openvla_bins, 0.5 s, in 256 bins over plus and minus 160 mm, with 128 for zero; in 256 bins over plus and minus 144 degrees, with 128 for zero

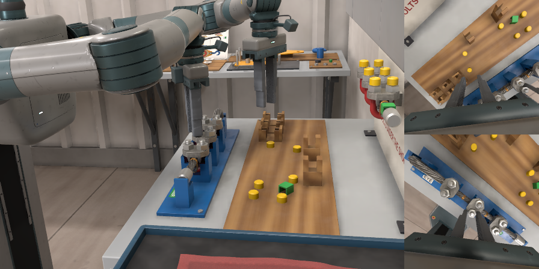R -17 -13 1134, 6 94 32, 31 29 -91, 27. L 167 -89 1198, 7 94 32, -66 28 -69, 35. Camera 447, -6 -94 -33

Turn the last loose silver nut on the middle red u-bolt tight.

130 127 132 131 178 145 0 128 128 128 128 128 128 70
